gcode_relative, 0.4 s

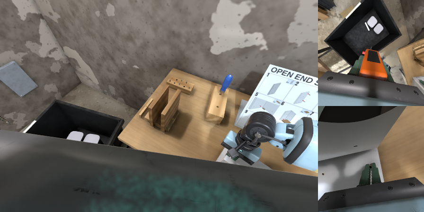R 302 -229 46, -21 12 -97, 55 84 -1, 6. L 248 502 383, 0 1 -100, 49 -87 -1, 42. Base. Head 9 53. Camera 96 11 627, 59 9 -80, 15 -99 0

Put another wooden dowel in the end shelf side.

T1 G91 G1 X-0.4 Y-0.1 Z-11.9 A0.0 B0.0 C0.0 S0.0
T2 G91 G1 X0.0 Y0.0 Z0.0 A0.0 B0.0 C0.0 S31.8
